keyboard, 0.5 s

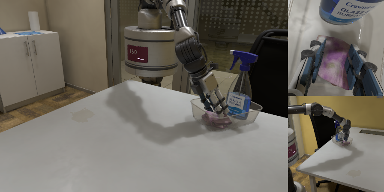R 285 366 754, 51 86 3, 38 -19 -90, 45. Camera 418, 1 39 92, 100 -2 0

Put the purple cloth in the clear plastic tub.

> a2 r58 w2 z25
